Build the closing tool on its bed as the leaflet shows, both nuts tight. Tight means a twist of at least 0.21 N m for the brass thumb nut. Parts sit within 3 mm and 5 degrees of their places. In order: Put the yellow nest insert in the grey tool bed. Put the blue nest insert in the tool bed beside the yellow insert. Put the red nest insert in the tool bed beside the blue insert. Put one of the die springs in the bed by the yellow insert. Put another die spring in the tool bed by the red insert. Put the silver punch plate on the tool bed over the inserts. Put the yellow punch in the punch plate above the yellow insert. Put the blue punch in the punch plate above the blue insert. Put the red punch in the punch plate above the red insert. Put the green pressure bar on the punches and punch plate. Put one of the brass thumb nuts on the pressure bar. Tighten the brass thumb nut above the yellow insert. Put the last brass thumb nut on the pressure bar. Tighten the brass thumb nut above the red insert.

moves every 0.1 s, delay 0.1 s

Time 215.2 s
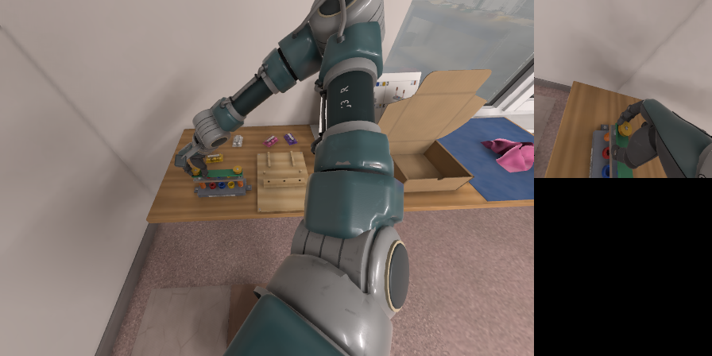C550 R445616350499600499410500543044t515522624i528582626m507582627r490540566l478539560e529519336 E446550

R479504519i496488499m499493499
R466501502i499496499m500501500e485503502
R467502484i500499500e495507504
R477502472i501501500
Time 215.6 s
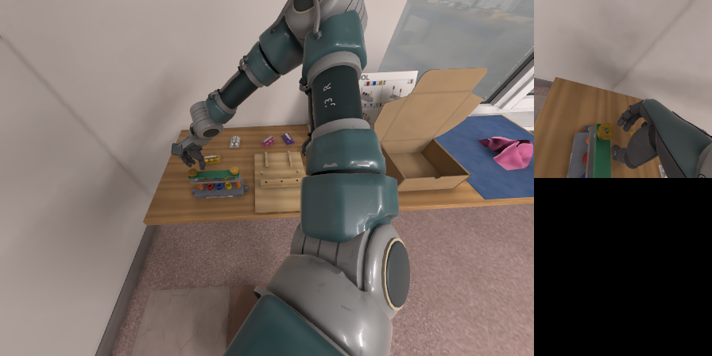C550 R435617356500600499410501544034t514521624i523570625m506570625r490540566l478539560e515519336 E446550

R493501464
R507500464t515508501i500501500
R520500481t513512500
R529502498t503503500
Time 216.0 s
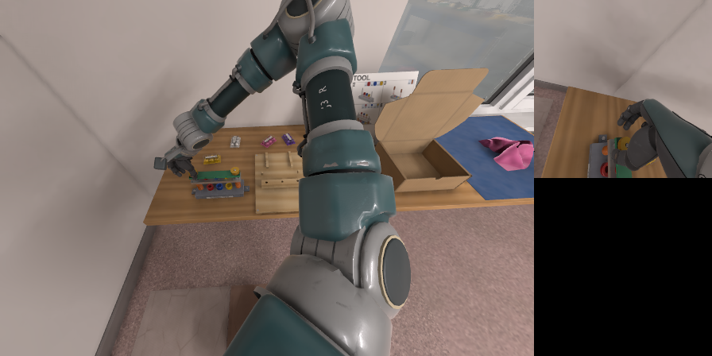C550 R435617343501600500410501544035t515521624i524572625m506571625r490540566l478539560e521520336 E446550

R528503516t499500500
R520504529t497498500
R507506538m497487498
R495507535m497481497
